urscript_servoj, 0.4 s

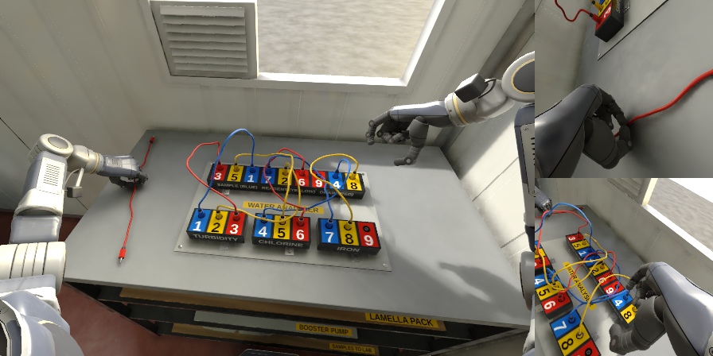R joints 45 70 -40 85 82 -98 2, 519 -201 1050, -19 29 -94, 84 54 0, 39, tips 15 10 114, 15 84 116, 6 43 74, -10 41 66, -21 39 60. L joints 52 61 -38 36 71 -81 -102, 580 479 805, 23 11 -97, -45 89 0, 0, tips 17 -38 107, 19 -52 108, 6 -44 65, -10 -41 58, -21 -40 53. Torso joints 525. Base. Camera 114 8 1386, 68 6 -73, 9 -100 0
servoj([0.7768, 1.2169, -0.7017, 1.4784, 1.4241, -1.7101, 0.0429]) # right
rq_move(152) # right
set_thumb([0.015, 0.010, 0.114]) # right
set_index([0.015, 0.084, 0.116]) # right
set_middle([0.006, 0.043, 0.074]) # right
set_ring([-0.010, 0.041, 0.066]) # right
set_little([-0.021, 0.039, 0.060]) # right
servoj([0.9034, 1.0727, -0.6602, 0.6254, 1.2402, -1.4220, -1.7735]) # left
rq_move(255) # left
set_thumb([0.017, -0.038, 0.107]) # left
set_index([0.019, -0.052, 0.108]) # left
set_middle([0.006, -0.044, 0.065]) # left
set_ring([-0.010, -0.041, 0.058]) # left
set_little([-0.021, -0.040, 0.053]) # left
set_torso([0.525])
set_base([0.000, 0.000, 0.0000])

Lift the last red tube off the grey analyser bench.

servoj([0.7774, 1.2164, -0.7017, 1.4794, 1.4240, -1.7102, 0.0430]) # right
rq_move(151) # right
set_thumb([0.014, 0.009, 0.115]) # right
set_index([0.016, 0.084, 0.116]) # right
set_little([-0.021, 0.039, 0.059]) # right
servoj([0.9233, 1.1229, -0.6258, 0.7060, 1.2451, -1.5072, -1.6284]) # left
set_thumb([0.018, -0.042, 0.105]) # left
set_index([0.020, -0.048, 0.106]) # left
set_middle([0.006, -0.045, 0.065]) # left
set_ring([-0.011, -0.042, 0.057]) # left
set_little([-0.022, -0.041, 0.053]) # left
set_base([0.000, 0.000, -0.0002])
